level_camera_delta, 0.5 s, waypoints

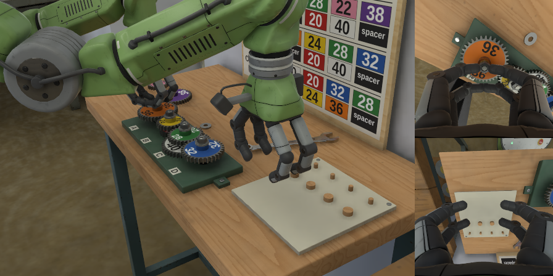R 72 360 579, 0 100 0, -47 0 88, 55, tips 19 -35 136, 18 36 135, -18 35 135, -18 -35 135. L -154 403 933, 0 100 0, 87 0 -50, 11, tips 18 14 130, 18 -13 130, -18 -5 126, -18 6 126. Base. Camera 466, -3 47 88, 100 7 0

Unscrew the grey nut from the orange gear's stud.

R500500500500500500501t500499500i500501501m500500500r500500500 L520500502500360500489t501491495i500515492m500506498r500493497 B500500500
